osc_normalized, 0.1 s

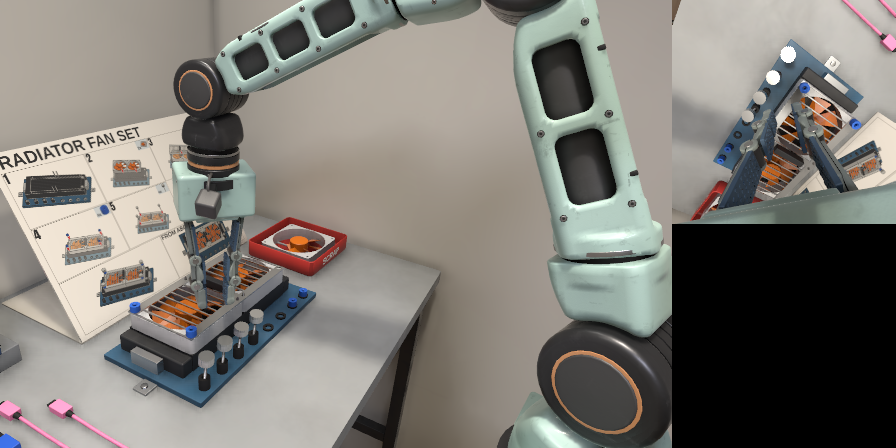R 508 54 121, 0 0 -100, 50 87 0, 25. Base. Camera 54 441 505, 51 -75 -42, -80 -59 9

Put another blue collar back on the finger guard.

[-0.001, -0.143, 0.000, 0.000, 0.000, 0.000, 0.64, 0.000, 0.000, 0.000]
